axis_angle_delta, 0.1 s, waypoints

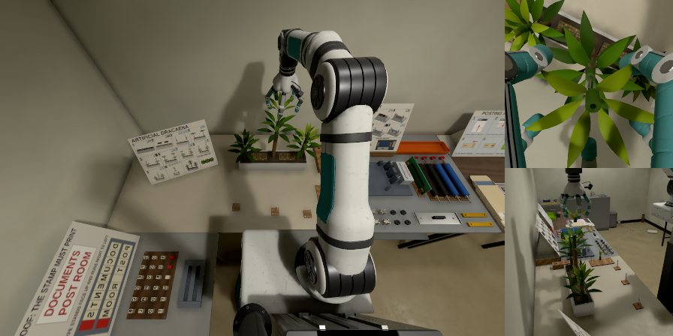R 700 53 489, 0 -3 -100, 49 87 -3, 99, tips 0 -65 146, 54 -16 146, 31 43 147, -32 44 146, -54 -16 147. Base. Head 0 57. Camera 13 188 1048, 54 0 -84, 0 -100 0

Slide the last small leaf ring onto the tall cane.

position: 1.0 0.4 -1.4; rotation: 0.02 0.06 -1.00 0.3; gripper: 9.8; thumb: 0.0 0.3 0.0; index: -0.2 -0.2 0.0; middle: 0.0 0.1 0.0; ring: 0.0 0.0 0.0; little: 0.2 -0.2 0.0
base: 0.0 0.0 0.0
head: 0.2 0.0
